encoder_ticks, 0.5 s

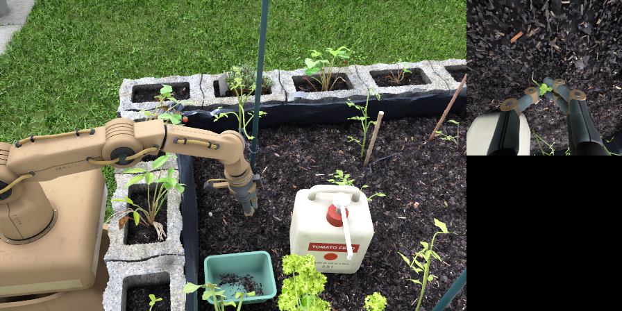R joints -7 76 37 -17 62 -93, 545 60 416, 23 3 -97, 11 99 6, 0, tips 0 -7 121, 10 6 123, -10 5 122. Torso joints 26. Camera 439 -550 1225, 7 70 -71, 99 -11 0
1969,2912,2472,1859,2756,990,0,0,-7,121,10,6,123,-10,5,122,26

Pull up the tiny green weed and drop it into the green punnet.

1969,2853,2482,1841,2814,972,0,0,-5,121,10,4,122,-10,4,122,26
